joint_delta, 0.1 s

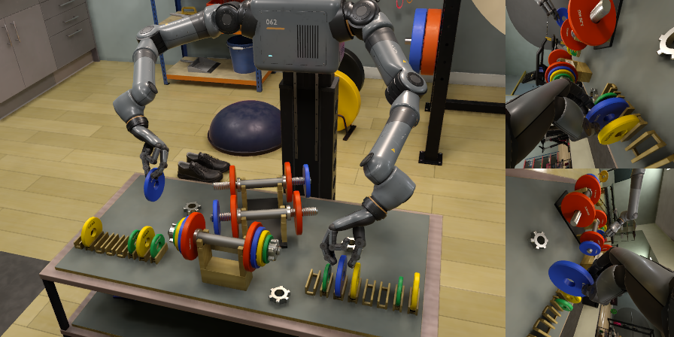R joints 11 76 -23 107 106 -37 -95, 581 -325 936, 64 0 -77, 2 100 1, 6, tips 17 37 123, 25 60 125, 6 60 124, -14 43 56. L joints 48 41 -40 52 101 -51 -109, 739 261 860, 57 -1 -82, 2 100 0, 26, tips 17 -26 124, 25 -68 125, 6 -69 124, -13 -40 66. Torso joints 707. Base. Camera 1695 380 1727, -80 -28 -53, -29 95 -6

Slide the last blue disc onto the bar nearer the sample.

R498504502504501500503494t505534482i498476489m500483492r500500500 L499502500503500501502501t500500500i500500500m500500500r500500500 B500500500
